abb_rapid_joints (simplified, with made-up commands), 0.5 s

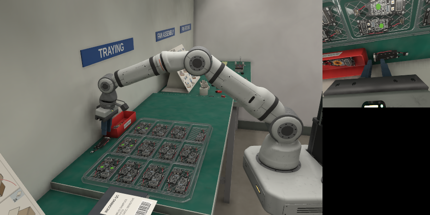R joints 10 48 62 -2 60 12, 772 -131 926, 17 -7 -98, 35 94 0, 25. Torso joints 430. Base. Camera 490 873 1410, 3 -93 -35, -100 -2 -3
MoveAbsJ [9.8,48.1,62.2,-2.4,59.5,11.6], v10, fine, tool0;
g_MoveTo 24.8;
Set_torso [429.7];
Set_base [0.0,0.0,0.0];

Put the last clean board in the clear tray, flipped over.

MoveAbsJ [9.9,48.4,63.7,-2.4,56.9,11.6], v30, fine, tool0;
